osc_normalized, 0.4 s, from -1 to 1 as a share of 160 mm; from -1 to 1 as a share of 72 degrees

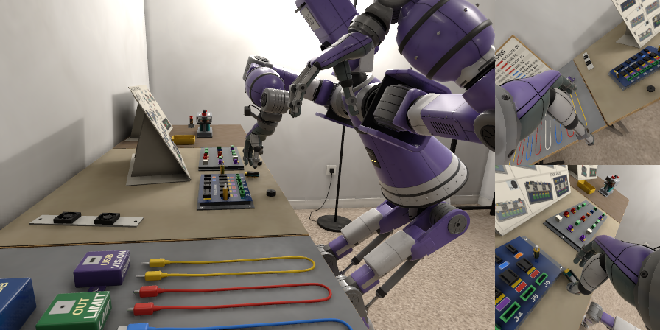R 431 -34 51, 10 12 -99, 20 -97 -10, 44, tips 15 17 124, 24 76 125, 6 77 125, -10 40 66. L 348 367 259, 0 0 -100, -100 0 0, 96, tips 15 12 123, 21 -106 124, 4 -106 125, -13 -107 122. Base. Camera 565 965 317, -11 -96 -26, -99 12 1

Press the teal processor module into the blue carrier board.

[-0.006, 0.005, -0.019, -0.050, 0.056, -0.200, 0.07, 0.000, 0.000, 0.000, 0.000, 0.000, 0.000, 0.000, 0.000, 0.000, 0.000, 0.000, 0.000, 0.000, 0.000, 0.000, 0.000, 0.000, 0.000, -1.00, 0.000, 0.000, 0.000, 0.000, 0.000, 0.000, 0.000, 0.000, 0.000, 0.000, 0.000, 0.000, 0.000, 0.000, 0.000]
